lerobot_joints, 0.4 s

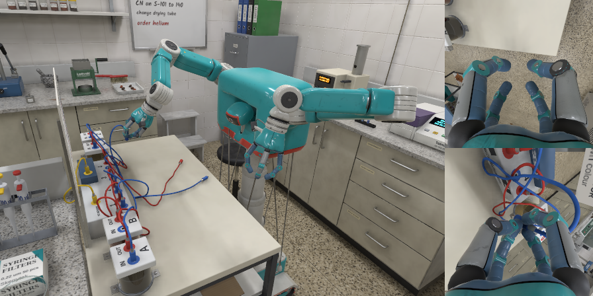R joints 112 28 -104 87 78 -74 151, 567 -78 190, 56 -24 -79, 27 -85 45, 4, tips 0 -2 120, 14 0 121, 0 15 121, -6 0 121. L joints 90 120 -78 134 -77 75 -101, 325 441 244, 31 1 -95, -67 -70 -22, 34, tips 0 24 123, 23 0 123, 0 -24 123, -23 0 123. Torso joints 505. Base. Camera 760 979 649, -45 -78 -44, -87 49 4
{"right_j1.pos": 112.3, "right_j2.pos": 28.1, "right_j3.pos": -103.5, "right_j4.pos": 87.2, "right_j5.pos": 78.0, "right_j6.pos": -73.9, "right_j7.pos": 150.6, "right_grip.pos": 3, "right_thumb_x.pos": 0.0, "right_thumb_y.pos": -2.3, "right_thumb_z.pos": 119.9, "right_index_x.pos": 14.1, "right_index_y.pos": 0.0, "right_index_z.pos": 120.8, "right_middle_x.pos": 0.0, "right_middle_y.pos": 14.7, "right_middle_z.pos": 120.9, "right_ring_x.pos": -6.0, "right_ring_y.pos": 0.0, "right_ring_z.pos": 121.4, "left_j1.pos": 90.4, "left_j2.pos": 120.0, "left_j3.pos": -78.0, "left_j4.pos": 133.7, "left_j5.pos": -77.4, "left_j6.pos": 74.7, "left_j7.pos": -101.1, "left_grip.pos": 27, "left_thumb_x.pos": 0.0, "left_thumb_y.pos": 23.9, "left_thumb_z.pos": 123.3, "left_index_x.pos": 23.4, "left_index_y.pos": 0.0, "left_index_z.pos": 122.8, "left_middle_x.pos": 0.0, "left_middle_y.pos": -23.6, "left_middle_z.pos": 122.7, "left_ring_x.pos": -23.2, "left_ring_y.pos": 0.0, "left_ring_z.pos": 123.1, "t1.pos": 504.9, "forward.pos": 0.0, "left.pos": 0.0, "turn_left.pos": 0.0}

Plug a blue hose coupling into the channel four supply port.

{"right_j1.pos": 109.6, "right_j2.pos": 31.0, "right_j3.pos": -102.6, "right_j4.pos": 89.3, "right_j5.pos": 74.5, "right_j6.pos": -66.3, "right_j7.pos": 142.0, "right_grip.pos": 0, "right_thumb_x.pos": 0.0, "right_thumb_y.pos": 18.9, "right_thumb_z.pos": 101.7, "right_index_x.pos": -16.9, "right_index_y.pos": 0.0, "right_index_z.pos": 95.8, "right_middle_x.pos": 0.0, "right_middle_y.pos": -17.8, "right_middle_z.pos": 94.3, "right_ring_x.pos": 27.0, "right_ring_y.pos": 0.0, "right_ring_z.pos": 89.4, "left_j1.pos": 90.5, "left_j2.pos": 120.0, "left_j3.pos": -78.0, "left_j4.pos": 133.7, "left_j5.pos": -77.4, "left_j6.pos": 74.7, "left_j7.pos": -101.0, "left_grip.pos": 27, "left_thumb_x.pos": 0.0, "left_thumb_y.pos": 23.9, "left_thumb_z.pos": 123.3, "left_index_x.pos": 23.3, "left_index_y.pos": 0.0, "left_index_z.pos": 122.8, "left_middle_x.pos": 0.0, "left_middle_y.pos": -23.9, "left_middle_z.pos": 122.9, "left_ring_x.pos": -23.6, "left_ring_y.pos": 0.0, "left_ring_z.pos": 123.2, "t1.pos": 504.9, "forward.pos": 0.1, "left.pos": 0.0, "turn_left.pos": 0.0}
